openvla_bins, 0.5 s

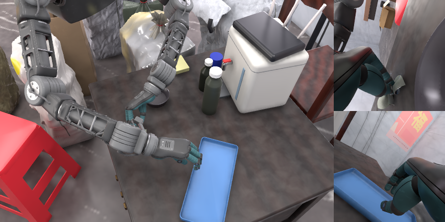R 71 152 881, 48 59 65, 87 -22 -44, 24, tips 15 28 124, 21 66 125, 4 67 125, -12 67 122. L -109 60 1053, 5 98 20, 95 -10 28, 0, tips 11 -38 125, 17 -50 125, 5 -50 126, -13 -47 122. Base. Camera 879, 0 -62 -79

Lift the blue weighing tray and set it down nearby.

128 128 128 128 128 128 63 128 128 128 128 128 128 128 128 128 128 128 128 127 116 111 128 128 128 0 128 128 128 128 128 128 128 128 128 128 128 128 128 128 128
